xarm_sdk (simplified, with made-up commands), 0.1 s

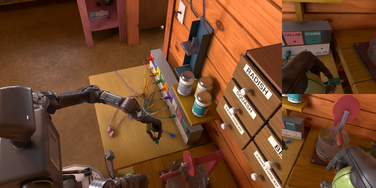R 395 -214 255, 9 36 -93, 97 -24 0, 12, tips 15 28 125, 15 65 125, 6 44 74, -10 41 66, -22 39 59. L 556 -2 105, 0 -63 -77, -99 -9 8, 3, tips 14 -34 123, 16 -57 125, 6 -46 63, -10 -43 56, -22 -42 51. Base. Camera 321 -485 1125, 19 59 -78, 96 -29 1
right.set_servo_cartesian([395.4, -213.8, 254.6, -180.0, -21.9, 76.3])
right.set_gripper_position(104)
right.move_thumb(15.1, 27.8, 124.5)
right.move_index(15.2, 65.1, 125.2)
right.move_middle(6.0, 44.0, 74.3)
right.move_ring(-10.1, 40.5, 66.0)
right.move_little(-21.7, 39.4, 59.3)
left.set_servo_cartesian([556.2, -2.1, 105.4, 174.0, -38.9, -80.8])
left.set_gripper_position(24)
left.move_thumb(14.0, -33.6, 123.5)
left.move_index(16.0, -57.1, 124.9)
left.move_middle(6.2, -45.6, 62.5)
left.move_ring(-10.4, -43.0, 56.1)
left.move_little(-22.0, -41.6, 51.0)
base.move(0.0, 0.0, 0.0)

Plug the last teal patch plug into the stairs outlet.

right.set_servo_cartesian([395.2, -214.3, 254.3, -180.0, -22.0, 76.3])
right.set_gripper_position(105)
right.move_thumb(14.9, 27.3, 124.5)
right.move_index(14.5, 66.1, 125.3)
right.move_middle(6.0, 43.9, 74.2)
right.move_ring(-10.1, 40.5, 66.1)
right.move_little(-21.4, 39.4, 59.4)
left.set_servo_cartesian([575.2, -29.0, 108.9, 168.6, -39.3, -69.3])
left.set_gripper_position(0)
left.move_thumb(20.3, -60.8, 112.3)
left.move_index(20.9, -32.8, 113.0)
left.move_middle(6.1, -45.6, 62.4)
left.move_ring(-10.7, -42.6, 55.6)
left.move_little(-21.4, -41.0, 51.1)
base.move(0.0, 0.1, 0.0)
